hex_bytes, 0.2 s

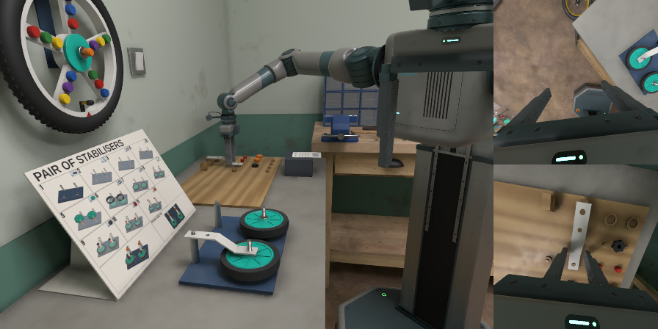R -87 407 1390, 0 100 0, 23 0 97, 43. L 243 137 403, 0 100 0, -72 0 70, 128. Base. Camera 442, -1 29 96, 100 4 0

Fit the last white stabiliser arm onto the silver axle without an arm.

8037FD827800800800AAE800800800800800800000800800800
